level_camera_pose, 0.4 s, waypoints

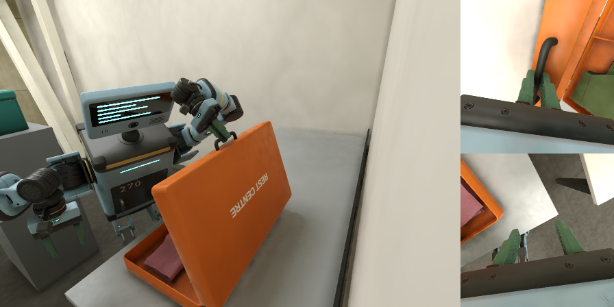R -510 473 506, 0 100 0, -76 0 -64, 59. L -33 233 699, 62 68 -39, -57 74 37, 12. Base. Camera 678, -3 39 92, 100 7 0
R372618376500600500424500436059 L492558425562568461443574537012 B500500500

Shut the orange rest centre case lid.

L496559422562568461443573537008 B485494500
